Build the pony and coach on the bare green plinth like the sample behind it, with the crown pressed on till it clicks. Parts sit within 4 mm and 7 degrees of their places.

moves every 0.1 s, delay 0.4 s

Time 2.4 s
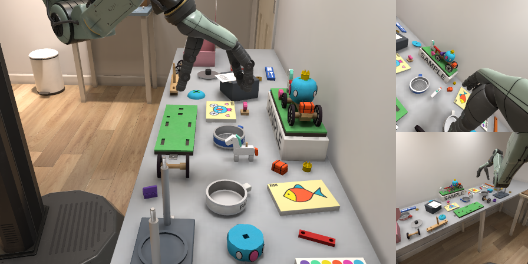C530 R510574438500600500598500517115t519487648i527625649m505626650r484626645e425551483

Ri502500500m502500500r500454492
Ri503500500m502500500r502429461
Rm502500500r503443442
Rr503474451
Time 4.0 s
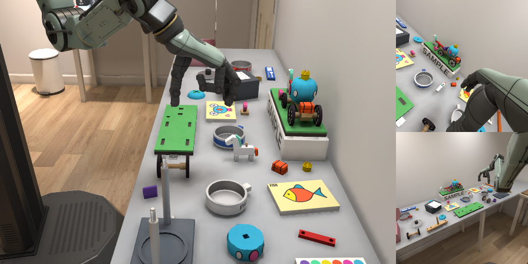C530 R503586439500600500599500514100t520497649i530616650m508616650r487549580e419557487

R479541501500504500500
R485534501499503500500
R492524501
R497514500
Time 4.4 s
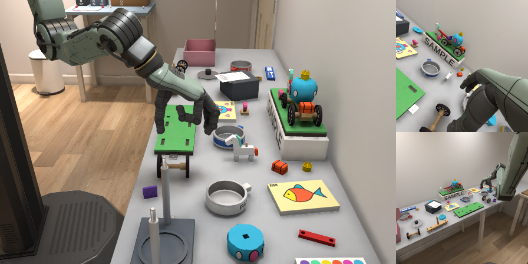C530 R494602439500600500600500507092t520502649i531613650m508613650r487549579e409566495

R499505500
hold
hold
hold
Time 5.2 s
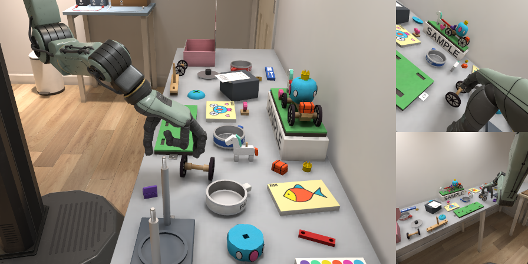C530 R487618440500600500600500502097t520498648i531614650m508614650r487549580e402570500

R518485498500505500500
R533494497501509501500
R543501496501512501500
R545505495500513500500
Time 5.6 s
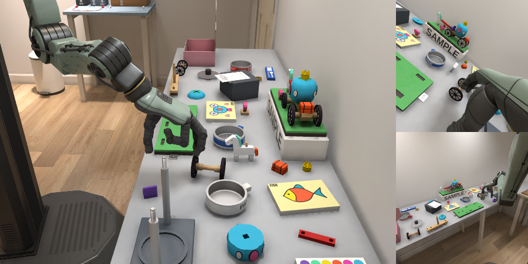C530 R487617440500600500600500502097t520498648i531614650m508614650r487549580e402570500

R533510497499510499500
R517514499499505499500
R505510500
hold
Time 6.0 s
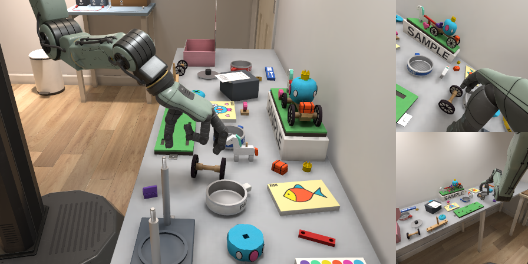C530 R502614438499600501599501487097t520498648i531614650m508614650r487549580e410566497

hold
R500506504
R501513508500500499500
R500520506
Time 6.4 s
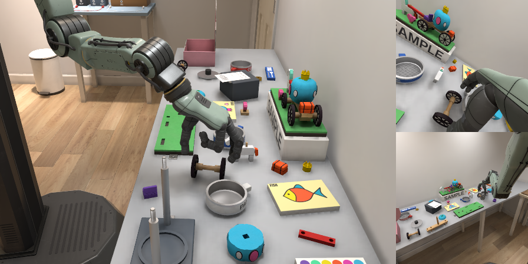C530 R509618438499600501598501480097t520498648i531614650m508614650r487549580e415564496

R500523502
R500521500
R500514500
R499506500
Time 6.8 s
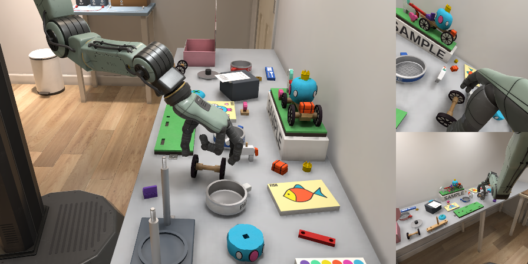C530 R509621439500600500598500480097t520498648i531614650m508614650r487549580e414564497

hold
R500500500
hold
R500500500t500503500i500497500m500498500
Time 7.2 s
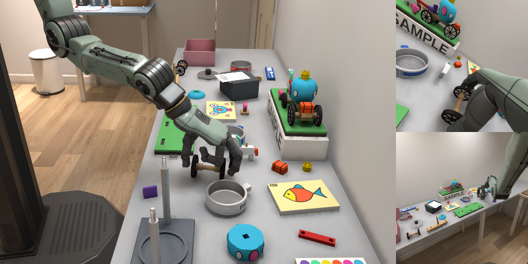C530 R509629440500600501598500480097t520498648i531614650m508614650r487549580e414564498

Rt500506500i500494500m500495500
Rt500506500i500494500
Rt500506500i500494500m500495500
Rt500506500i500494500m500495500
Rt500506500i500494500m500495500
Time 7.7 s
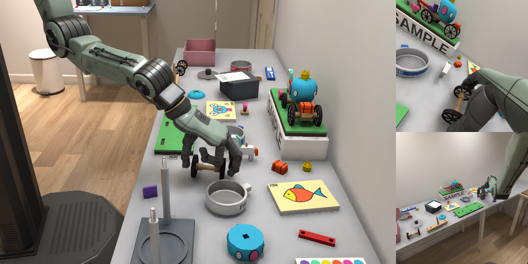C530 R509629440500600500598500480096t520498648i531614650m508614650r487549580e414565498

Rt500505500i500494500m500495500
Rt500500501i500499500m500495500
Rt500503501i500498501m500499500
Rt500509500i500497500m500499499r500500498
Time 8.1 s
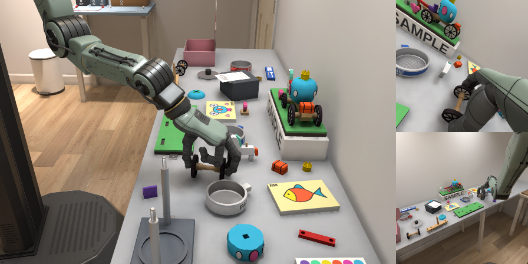C530 R509629440500600500598500480082t520506648i530606650m508608650r487549580e414565498

R500499500t500511500i500496500m500498500r500500496
R500491500i500495500m500497500
R499483501t501508500r500500496
R493481505500499500500r500500497
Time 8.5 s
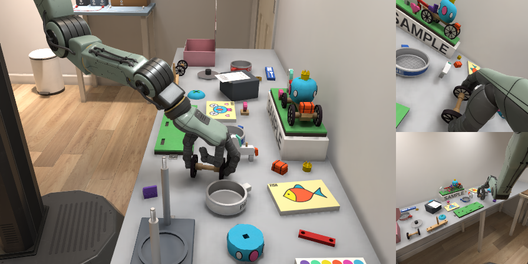C530 R509629440500600500598500480078t520507649i531603650m508604650r487549580e414565498

R485484511r500500497
R473489517500497500500r500501497
R463494524500496500500
R462496531500495500500i499495500r500501497
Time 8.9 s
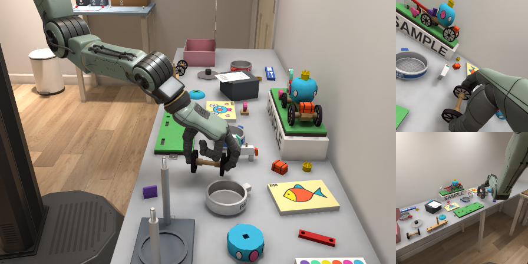C530 R509626440501600500598500480076t519509649i531604650m508604650r487549575e414565498

R467497537500494501500
R477498543501494501500r500501497
R486499547501495501500
R493501546501496501500
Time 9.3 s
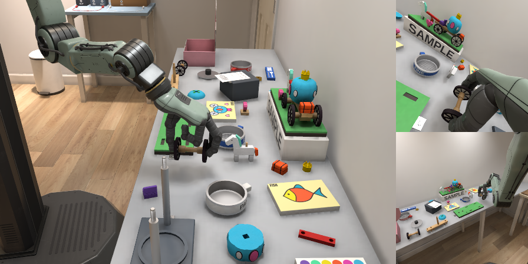C530 R496620449501600500599499485076t520509649i531604650m508604650r487550571e404571506

R496504540501497501500
R498509525501498500500
R499513511
R499509503
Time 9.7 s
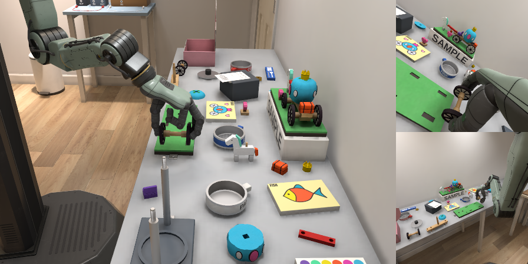C530 R486619468501600499600499493076t520509649i531604650m508604650r487551568e392576518

R500503501
hold
R500500500
hold
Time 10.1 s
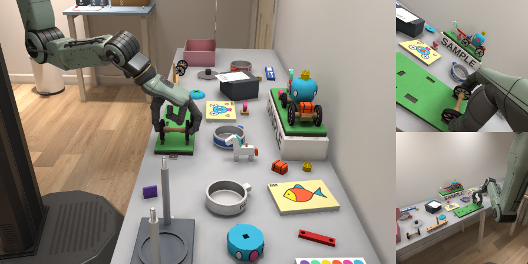C530 R486623477500600500600500495076t520509649i531604650m508604650r487551568e386578524

R500502499500499501500
R500504499
R500504500
R499503500
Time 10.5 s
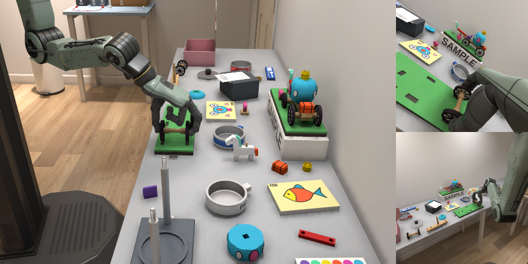C530 R486624477501600500600499495076t520509649i531604650m508604650r487551568e386578524

R498502500
R498501500
R499502500
R500503500
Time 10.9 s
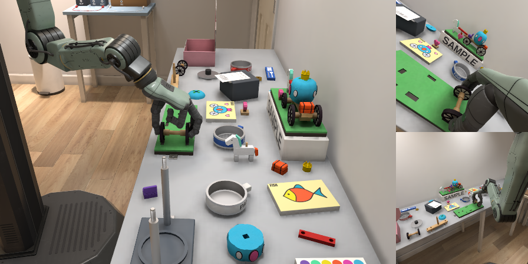C530 R485625477500600500600500496076t520509649i531604650m508604650r487551568e387578524

hold
hold
hold
Rt500504500i500497500m500498500
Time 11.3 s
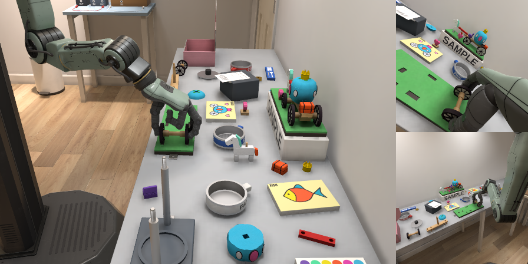C530 R485626477500600500600500496076t520509649i531604650m508604650r487551568e386578524

Rt500501500i500499500m500499500
Rt500499500i500501500m500501500
hold
Rt500499500i500501500m500501500
Rt500499500i500501500m500502500
Rt500495500i500506500m500505500r500500501
Rt500495500i500505500r500498506
Rt500496500r500497507
Rr500498507
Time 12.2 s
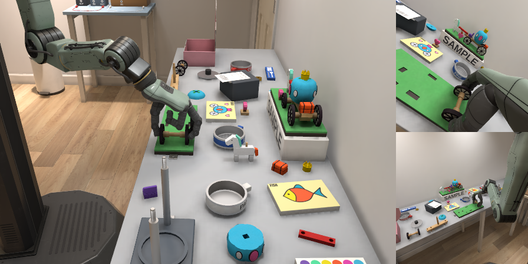C530 R485626477500600500600500496079t520507649i531605650m508606650r487551568e386578524

R500495500r500500506
R500486500
R500479500
R500477500r500500501
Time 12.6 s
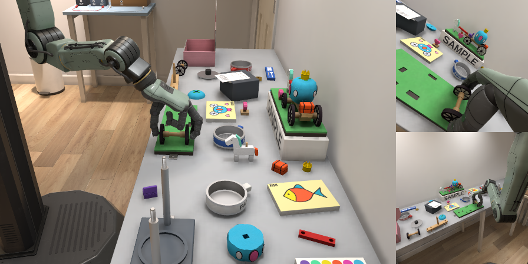C530 R485626477500600500600500496089t520503649i531611650m508610650r487549573e386578524

R500482500
hold
hold
hold
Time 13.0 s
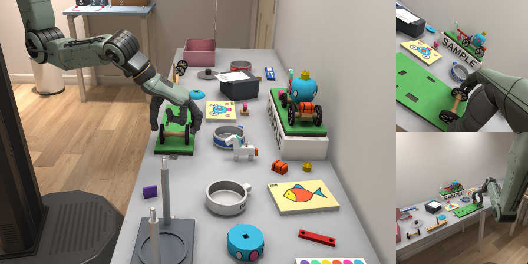C530 R485621477500600500600500496090t520502649i531611650m508611650r487548579e387578524

hold
R501491501t500503500i500496500m500497500
R504484503t500506500i500493500m500493500
R513485512500501500500t500509500i500490500m500490500
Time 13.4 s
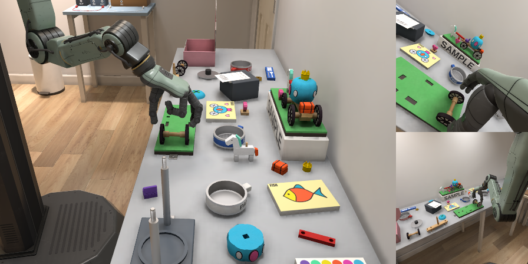C530 R485616477500600500600500496090t520502649i531611650m508611650r487548579e387578523

R522492522t500510500i500490500m500489500
R531497530500502500500t500510500i500489500m500490500
R537501535500503500500t500510500i500489500m500490500
R538503537500503500500t500510500i500489500m500489500
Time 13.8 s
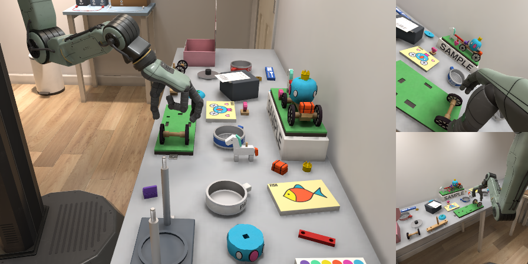C530 R487612478500600500600500496080t520506649i531605650m508606650r487548579e388577523

R538503536500503499500t500509500i500489500m500489500
R538502536500503499500t500509500i500490500m500489500
R539502537500503499500t500510500i500495500m500495500
R539503537500503499500t500501500i500499500
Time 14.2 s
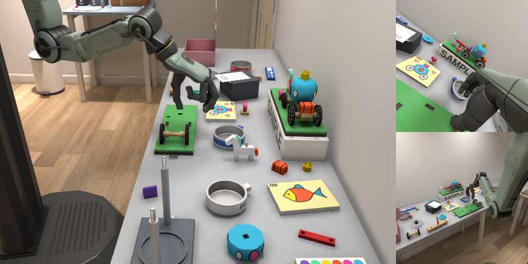C530 R501611492499600500600501492054t520519649i531591650m508592650r487548579e394577523

R538503537500503499500t500508498i500494499m500494498r500500499
R538503537500503499500t500501500i500498500m500498500r500500501
R538503536500503499500t500501500i499500500r500500501
R536504534500503499500t501511498i499495499m500495499r500500499
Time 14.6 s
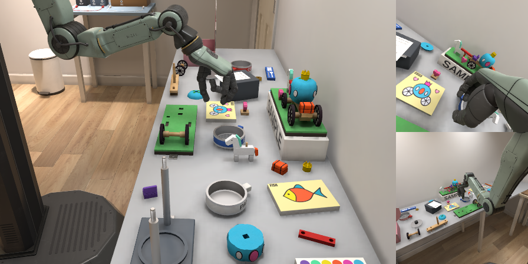C530 R518613508499600500599501487032t520530649i531580650m508581650r487548579e404574525

R531507530t500501500i501500500m501500500r499500500
R520511519t500503500i500499500m500499500r500500499
R510514508t499496501i500503501m500503501r500500501
R503510502
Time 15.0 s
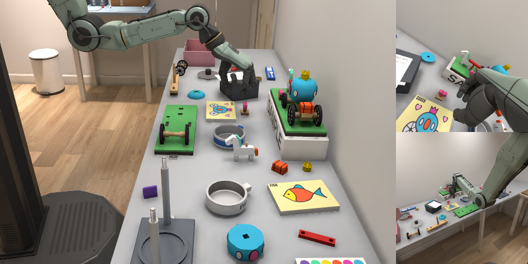C530 R533614522499600500599501483027t520532649i530578650m508578650r487548580e418569529

hold
hold
R499505500501497500500
R499510501501494500500
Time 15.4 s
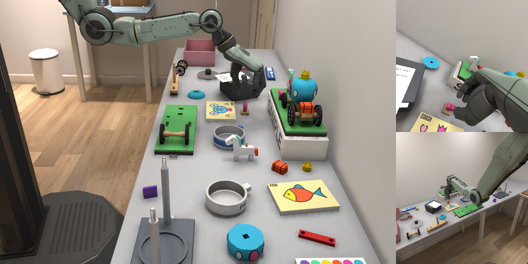C530 R542618531499600499598501482022t520536648i530577650m508577650r486548579e426565532

R499517501500491500500
R500522502500490500500
R500521502500494500500
R500515501500498499500
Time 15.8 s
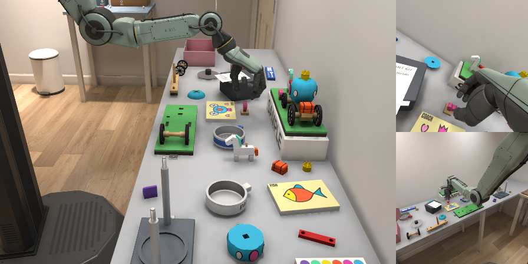C530 R542621532500600500599500485025t520534649i530578650m508578650r486548580e426565532

R500508500
hold
hold
R500500500
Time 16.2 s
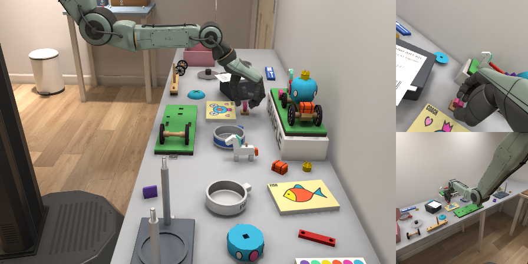C530 R542628532499600500600501495025t520534649i530578650m508578650r486548580e426565531

hold
Rt500504500i500496500m500496500
Rt500505500i500494500m500495500
Rt500505500m500494500
Rt500504500i500494500m500494500
Rt500504500i500494500m500494500
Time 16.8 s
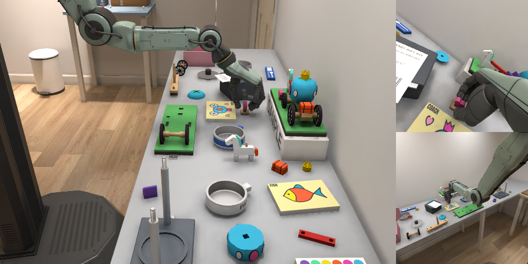C530 R542631532500600500600500496025t520534649i530578650m508578650r486548580e426565531

Rt500504500i500494500m500494500
Rt500501499i500498499m500499499
Rt500505498i500498498m500498498r500500498
Rt500507498r500500496
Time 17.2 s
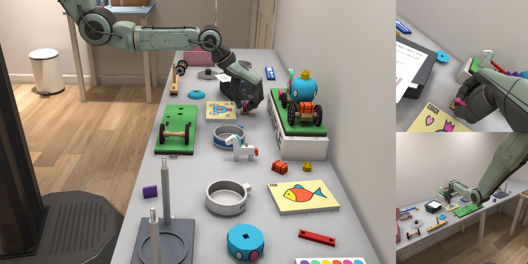C530 R542631532500600500600500496014t520539649i530572650m508572650r486548580e426565531

Ri500497499m500497499
R500495500r500500496
R500487500r500500497
R497481499r500500497
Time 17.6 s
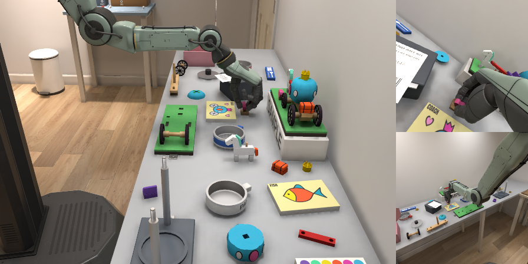C530 R542631532500600500600500496010t520540648i531569650m508569650r486548579e426565531

R491480498t501506498i499497499r500501497
R480485496
R466492492r500501497
R456497490
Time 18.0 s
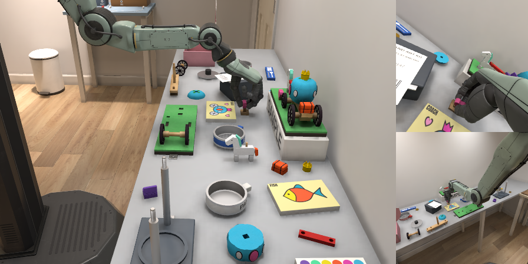C530 R542628532500600500600500496009t520541648i531569650m509569650r486548574e426565531

R452499489
R451500489
R452501489
R452502489
